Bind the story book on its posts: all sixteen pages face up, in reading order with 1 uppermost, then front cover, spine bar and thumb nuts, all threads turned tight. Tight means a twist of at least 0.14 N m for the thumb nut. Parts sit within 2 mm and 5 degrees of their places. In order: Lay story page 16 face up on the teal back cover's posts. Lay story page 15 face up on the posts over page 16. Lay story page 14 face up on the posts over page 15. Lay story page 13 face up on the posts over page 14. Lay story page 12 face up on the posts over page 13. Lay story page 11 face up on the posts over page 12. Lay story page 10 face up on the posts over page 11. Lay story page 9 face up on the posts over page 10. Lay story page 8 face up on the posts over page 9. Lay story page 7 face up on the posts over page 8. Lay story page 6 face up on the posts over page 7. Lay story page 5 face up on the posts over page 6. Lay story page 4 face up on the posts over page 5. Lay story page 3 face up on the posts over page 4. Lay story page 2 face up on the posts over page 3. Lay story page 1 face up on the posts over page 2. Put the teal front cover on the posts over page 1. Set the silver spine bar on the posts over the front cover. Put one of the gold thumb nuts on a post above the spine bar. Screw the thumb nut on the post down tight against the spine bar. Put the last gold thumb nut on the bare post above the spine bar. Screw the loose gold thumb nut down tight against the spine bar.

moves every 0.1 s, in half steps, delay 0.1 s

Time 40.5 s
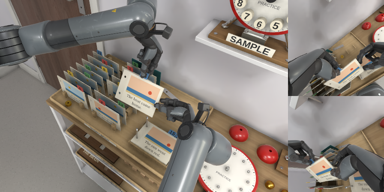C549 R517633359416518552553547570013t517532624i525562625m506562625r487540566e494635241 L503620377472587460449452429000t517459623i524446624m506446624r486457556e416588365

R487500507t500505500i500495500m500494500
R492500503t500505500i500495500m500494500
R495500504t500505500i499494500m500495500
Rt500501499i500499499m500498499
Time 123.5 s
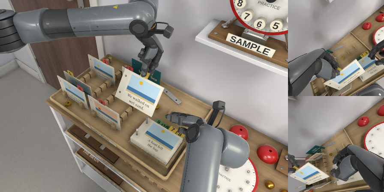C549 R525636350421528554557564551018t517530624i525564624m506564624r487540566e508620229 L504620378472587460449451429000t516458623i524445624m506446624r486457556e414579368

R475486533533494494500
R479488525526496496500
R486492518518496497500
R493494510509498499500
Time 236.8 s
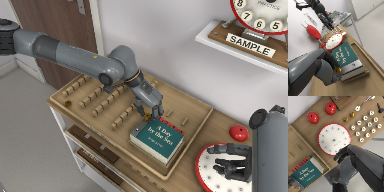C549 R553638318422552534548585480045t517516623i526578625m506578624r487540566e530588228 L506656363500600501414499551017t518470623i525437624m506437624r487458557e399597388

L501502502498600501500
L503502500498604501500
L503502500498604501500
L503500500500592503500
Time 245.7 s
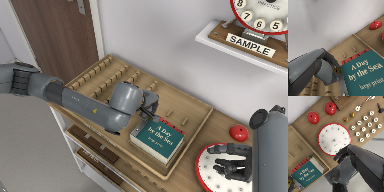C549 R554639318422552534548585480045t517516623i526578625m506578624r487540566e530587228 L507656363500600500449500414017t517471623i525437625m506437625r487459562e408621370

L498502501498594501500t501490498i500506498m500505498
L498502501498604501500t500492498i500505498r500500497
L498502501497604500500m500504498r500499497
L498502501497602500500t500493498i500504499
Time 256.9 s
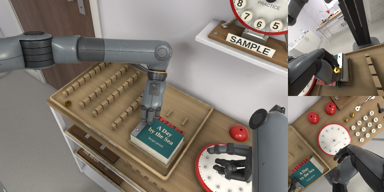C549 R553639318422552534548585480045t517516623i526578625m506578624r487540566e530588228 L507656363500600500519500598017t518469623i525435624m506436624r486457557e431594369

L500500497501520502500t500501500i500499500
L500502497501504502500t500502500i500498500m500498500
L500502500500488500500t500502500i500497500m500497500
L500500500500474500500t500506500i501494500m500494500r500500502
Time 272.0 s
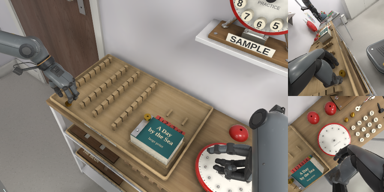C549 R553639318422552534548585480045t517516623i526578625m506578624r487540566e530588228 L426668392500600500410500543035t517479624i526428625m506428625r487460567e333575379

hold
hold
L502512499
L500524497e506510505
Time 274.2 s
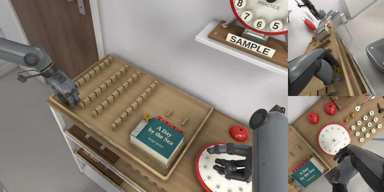C549 R553638318422552534548585480045t517516623i526578625m506578624r487540566e530588228 L426676391500600500410500543021t516473624i525435625m506437624r487460567e335581380

Lt500498499i500501500m500499500
L500496500t501492498i500502499m500502499r500500499
L500490500t502486496i500505498m500505498r500500497
L500482500t502483495i499508497m500507497
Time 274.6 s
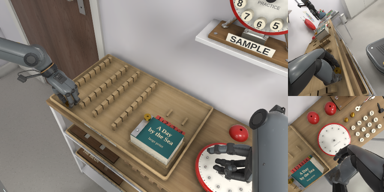C549 R553639318422552534548585480045t517516623i526578625m506578624r487540566e530588228 L426676391500600500410500543019t516472624i525435625m506437625r487460567e335581380

L500476500m500507497r500500497
L502466499i499509497m500507497r500500497
L506458495r500500497
L528458485500504500500r500500497
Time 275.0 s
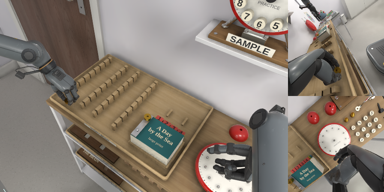C549 R553639318422552534548585480045t517516623i526578625m506578624r487540566e530588228 L427669391500600500410500543017t516470623i525436624m506438624r487460562e333576379

L552462473499508498500
L571470461500510500500r500499497
L582476453500512500500
L587480450500512500500e555544529
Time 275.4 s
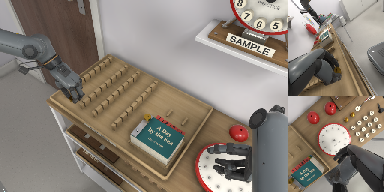C549 R553638318422552534548585480045t517516623i526578625m506578624r487540566e530588228 L436662385500600500412500547017t516470623i525436624m506438624r487459559e337579382

L588480451500512500500r500499498
L588478451499512498500
L587478450499510498500
L587478450500512500500
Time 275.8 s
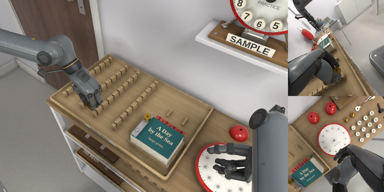C549 R553639318422552534548585480045t517516623i526578625m506578624r487540566e530588228 L456658375500600500417500555017t516470623i525436624m506438624r487458557e351589388

L587480450500512500500
L587480450499512498500
L585478451500512497500e591514506
L585478451502512499500
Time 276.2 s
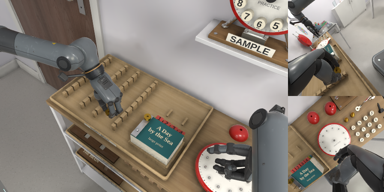C549 R553639318422552534548585480045t517516623i526578625m506578624r487540566e530588228 L475654364499600500422500563017t516470623i525436624m506438624r487458556e370597391

L582480453500510500500
L571490459499510498500
L557498466500508497500
L538510478
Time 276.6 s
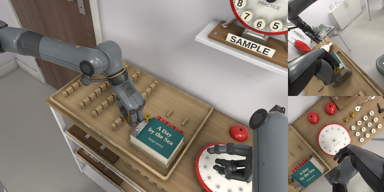C549 R554639318422552534548585480045t517516623i526578625m506578624r487540566e530588228 L492650353499600500428500569017t516470623i525436624m506438624r487458556e390599390

L519518489500502500500
L508514497
hold
hold
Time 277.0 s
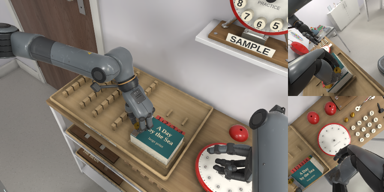C549 R553639318422552534548585480045t517516623i526578625m506578624r487540566e530588228 L498653350499600500429499571017t516470623i525436624m506438624r487458556e396600388

hold
hold
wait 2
L497504500499500496500
L494508499498500494500
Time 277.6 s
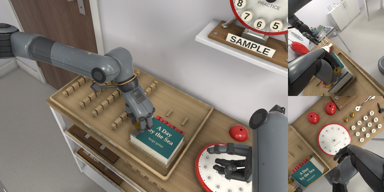C549 R553639318422552534548585480045t517516623i526578625m506578624r487540566e530588228 L498653350500600500429500571017t516470623i525436624m506438624r487458556e396600388

L494506502498500494500
hold
hold
hold
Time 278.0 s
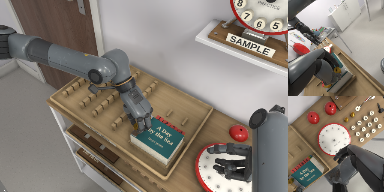C549 R553639318422552534548585480045t517516623i526578625m506578624r487540566e530588228 L497654351504600499429503571017t516470623i525436624m506438624r487458556e393602388

L499500498
hold
hold
hold
L500502500501500502500
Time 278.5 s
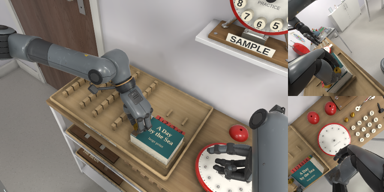C549 R553639318422552534548585480045t517516623i526578625m506578624r487540566e530588228 L497654350504600499429503571017t516470623i525436624m506438624r487458556e393602388

L501502502t501486496m500507497r500499500
L500504500500500503500
L500506500
L500506500
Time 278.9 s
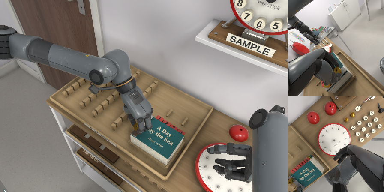C549 R553639318422552534548585480045t517516623i526578625m506578624r487540566e530588228 L497655350502600499429502571017t516470623i525436624m506438624r486457556e394602388

L500506500
hold
L500502500
hold
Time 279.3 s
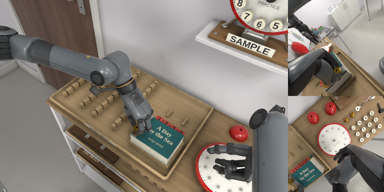C549 R553639318422552534548585480045t517516623i526578625m506578624r487540566e530588228 L497656350502600499429502571017t516470623i525436624m506438624r486457556e394602387

hold
hold
L500500500500508500500
L498500501500516500500
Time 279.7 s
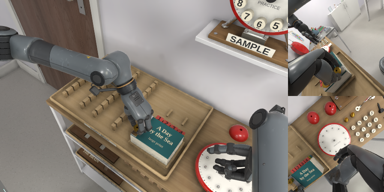C549 R553639318422552534548585480045t517516623i526578625m506578624r487540566e530588228 L497656350502600499430502571017t516470623i525436624m506438624r486457556e394602387

L500498500500522500500
L500498500500528500500
L500498500500532500500
L500498500500532500500
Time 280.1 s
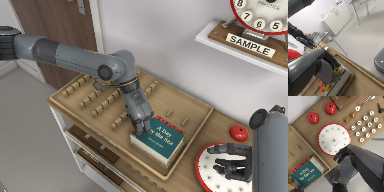C549 R553639318422552534548585480045t517516623i526578625m506578624r487540566e530588228 L498656351502600499444502583017t516470623i525436624m506438624r486457556e397602387

L500498500500532500500
L501498502500532500500
L500500503500532500500
L500500503500530500500e529490492
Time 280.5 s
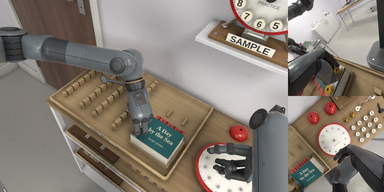C549 R553639318422552534548585480045t517516623i526578625m506578624r487540566e530588228 L498656351502600498466502594017t516470623i525436624m506438624r486457556e403601385

L501498502500524500500
L500500500500518500500t502489498i499507499m500505498
L500498500500510500500t501496499i500502499m500502499
Lt500501500i500499500m500499500
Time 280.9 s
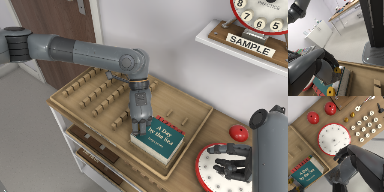C549 R553639318422552534548585480045t517516623i526578625m506578624r487540566e530588228 L498656351501600498483502598017t517470624i525436625m506438624r486457556e409600383

Li500499500m500498500
Lt499502500i500498500m500498500
Lt499502500i500498500m500498500
Lt500506500i501494500m500493500r500501502
Li500495500r500501505
Li500497500r500501505
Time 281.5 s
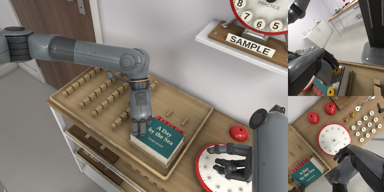C549 R553639318422552534548585480045t517516623i526578625m506578624r487540566e530588228 L498656351501600498483502599025t516474624i525432625m506434624r486457557e409600383

Lm500498500r500501505
Lr500501505
L500502500501500502500r500501504
L502504499504500502500r500501503
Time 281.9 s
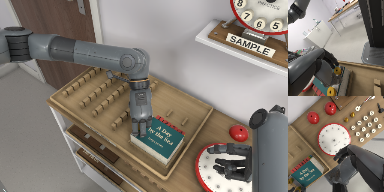C549 R553639318422552534548585480045t517516623i526578625m506578624r487540566e530588228 L498656351501600498483502599033t516478623i526428625m506429624r487459563e409600383

L503504498
L503502498501500502500
Lr500500501
hold
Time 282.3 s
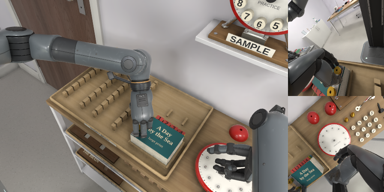C549 R553639318422552534548585480045t517516623i526578625m506578624r487540566e530588228 L498656351500600500483500599033t516478624i526428625m506429624r487460566e410600382

hold
L499498498500490500500
L499498498500476500500
L498498501500460500500
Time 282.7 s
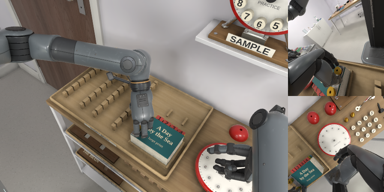C549 R554639318422552534548585480045t517516623i526578625m506578624r487540566e530588228 L498656350500600500477500597033t516478624i526428625m506429624r487460567e410600383

L498500501502442499500
L498500501502424499500
L497500500500412500500
L499500498499408498500
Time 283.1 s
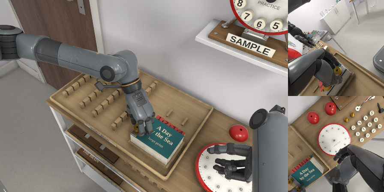C549 R553639318422552534548585480045t517516623i526578625m506578624r487540566e530588228 L498656351499600501435499576033t516478624i526429625m506429624r487460567e399601386

L500500497500406497500
L500498497502406499500
L500498497500406500500
L500500500500404500500
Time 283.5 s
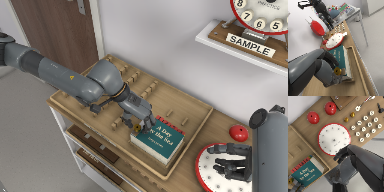C549 R553639318422552534548585480045t517516623i526578625m506578624r487540566e530588228 L498656350499600500401499515033t516478624i526429625m506429624r487460567e390607386

L500500500502404499500
L500498500502406499500
L500500500503406500500
L500500500503418500500e555530453
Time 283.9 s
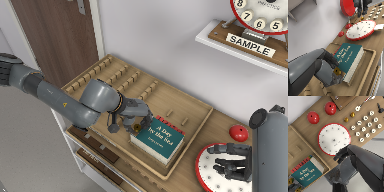C549 R553639318422552534548585480045t517516623i526578625m506578624r487540566e530588228 L498656350500600499415500447033t516478624i526429625m506429624r487460567e393620377

L500500500501434502500
L500500500501452502500
L499502498501468502500
L498500501501484502500
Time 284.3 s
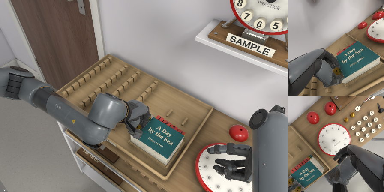C549 R554639318422552534548585480045t517516623i526578625m506578624r487540566e530587228 L498656350500600499447500415033t516478624i526429625m506429624r487460567e403625368

L500500500501494502500
L500500500
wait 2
Lt500495500i500505500m500504500
hold
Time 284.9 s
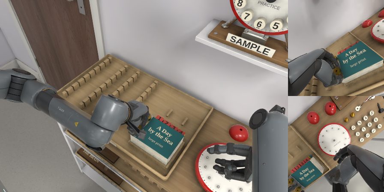C549 R553639318422552534548585480045t517516623i526578625m506578624r487540566e530588228 L498656350500600500451500413033t516478624i526429625m506429624r487460567e405626366

Lt500495500i500505500m500504500
Lt500499500i500501500m500500501
L498498501t501494498i500503499m500502499r500500498
Lt501488497i500505498m500505498r500500497
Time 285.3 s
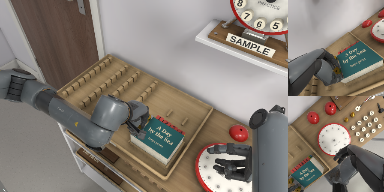C549 R553639318422552534548585480045t517516623i526578625m506578624r487540566e530588228 L498656350500600500451500413024t516474624i525434625m506433625r487460567e405626366

L500500500t502485496i499507498m500507497r500500497
Lr500500497
Lm500504499r500500497
Li500506499r500500497
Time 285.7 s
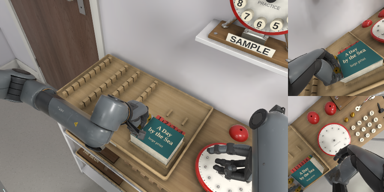C549 R553638318422552534548585480045t517516623i526578625m506578624r487540566e530588228 L498656350500600500451500413018t517471623i525436624m506436623r487460563e405626366

L501498502500506500500t502487496m500504499r500500497
L500500500500516500500r500500497
L501500502500532500500t502486496i499507498
L501500502500550500500m500504499r500499498e465480537
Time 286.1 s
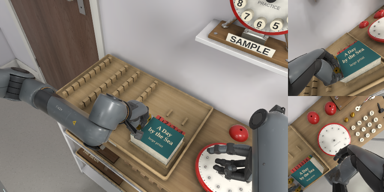C549 R553638318422552534548585480045t517516623i526578625m506578624r487540566e530588228 L498656350500600500440500420018t517470623i525436624m506437623r487460559e402625369

L501500502500566500500
L501500502500582500500
L501502502497592500500t501486496r500499499
L501502502497596500500e459446549
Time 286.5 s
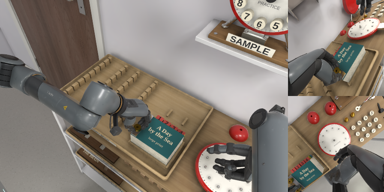C549 R553638318422552534548585480045t517516623i526578625m506578624r487540566e530588228 L498656350499600501409500458018t517471623i525436624m506437623r487459558e395620376

L501502502500596500500
L504502502500594500500
L504504502497594500500
L504504502497596500500
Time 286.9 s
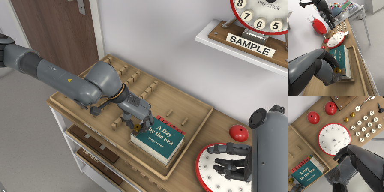C549 R553638318422552534548585480045t517516623i526578625m506578624r487540566e530588228 L498656350500600501404499528018t517471623i525436624m506438623r487458557e390608386

L504502502498594501500
L504502502498594501500e560482491
L504502499498596501500
L504502499498596501500
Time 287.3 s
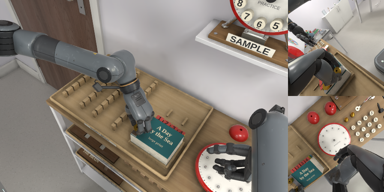C549 R553638318422552534548585480045t517516623i526578625m506578624r487540566e530588228 L498656351500600501445499584017t518471623i525436624m506438623r487458557e398598388

L504502499498596501500
L504502499498596501500
L503502498498588501500
L503500498500574500500
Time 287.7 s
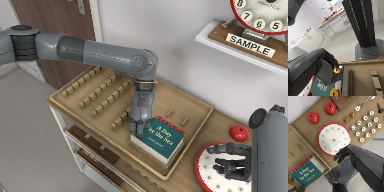C549 R553638318422552534548585480045t517516623i526578625m506578624r487540566e530588228 L498656351500600500513500599017t518470623i525436624m506438623r487458557e416597380

L503500498500558500500t500493498i500504499m500501499
L503500498501542502500t500501500i500501500m500501500
L503500498501526502500i500499500m500499500
Lt500502500i500499500m500498500
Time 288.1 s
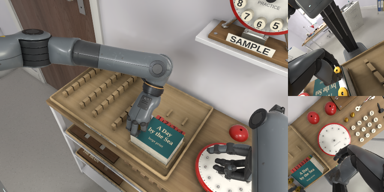C549 R553638318422552534548585480045t517516623i526578625m506578624r487540566e530588228 L498656351500600500550500587019t518471623i525434624m506437623r487458557e427595372

L502502499500496500500t500502500i500498500m500497500e500494503
L500502500500484500500t500503500i500498500m500497500
L498500501500468500500t500503500i500497500m500496500
L497500500500452500500t500503500m500496500r500501501
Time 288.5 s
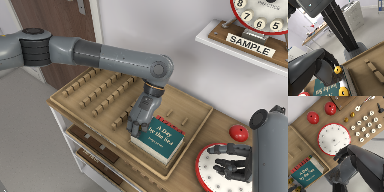C549 R554639318422552534548585480045t517516623i526578625m506578624r487540566e530588228 L499656351500600500540500591025t518474623i526431625m506434623r487458557e426595374

L497502500500434500500t499503501i500498500m500496501r500501505
L498500501500418500500m500497501r500502506e423512548
L497500502502408499500t499502500i500499500m500498501r500501506
L497500500502406499500i500499500r500500505
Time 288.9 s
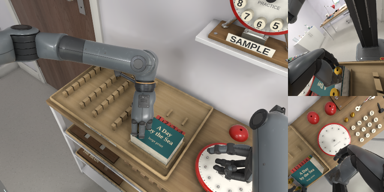C549 R554639318422552534548585480045t517516623i526578625m506578624r487540566e530588228 L499656351499600501492499600031t517477624i526429625m506430624r487460562e416597381

L497500500499406498500t500501500
L500500500499406498500m500499500r500500502
L499502498500406497500
L499500498500410497500
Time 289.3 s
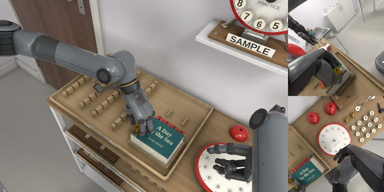C549 R553638318422552534548585480045t517516623i526578625m506578624r487540566e530588228 L498656351499600500428499570033t517478624i526429625m506429624r487460566e398598388

L499498498500410497500
L499500498500408500500
L500500497500406500500
L503498500502404499500
